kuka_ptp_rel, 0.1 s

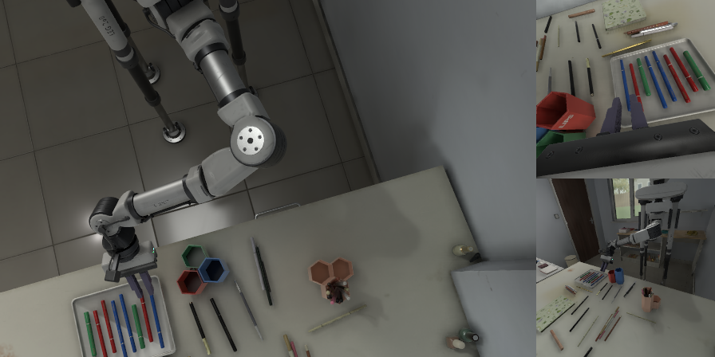R joints -8 94 110 110 141 77 -104, 726 -352 63, 71 -14 -69, -20 -98 0, 16. Torso joints 598. Camera 832 -70 1258, -17 8 -98, 45 89 -1

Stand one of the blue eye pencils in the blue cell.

PTP_REL {A1 0.15, A2 -0.70, A3 0.59, A4 -0.77, A5 0.77, A6 -0.52, A7 -0.04}
